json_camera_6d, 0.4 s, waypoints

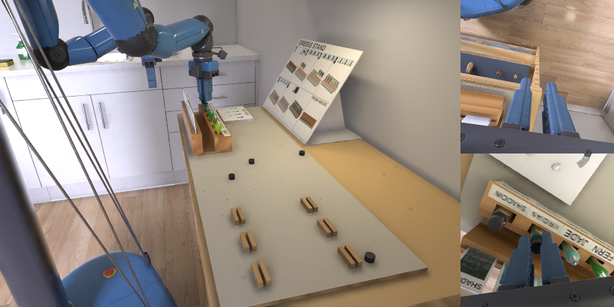R -86 -197 1073, 3 90 43, 81 23 -54, 15. L -292 -262 1158, 4 91 42, -22 -40 89, 19. Base. Camera 387, -3 -90 -43
{"right": {"position": [-0.086, -0.197, 1.073], "rotation": [0.590, -0.368, 0.718, 0.806, 0.232, -0.544], "gripper": 0.015}, "left": {"position": [-0.292, -0.262, 1.158], "rotation": [-0.974, 0.129, -0.185, -0.222, -0.403, 0.888], "gripper": 0.019}, "base": [0.000, 0.000, 0.000]}

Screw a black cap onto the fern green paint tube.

{"right": {"position": [-0.085, -0.191, 1.074], "rotation": [0.598, -0.364, 0.714, 0.801, 0.235, -0.550], "gripper": 0.000}, "left": {"position": [-0.291, -0.262, 1.159], "rotation": [-0.974, 0.128, -0.185, -0.222, -0.401, 0.889], "gripper": 0.019}, "base": [0.000, 0.000, 0.000]}
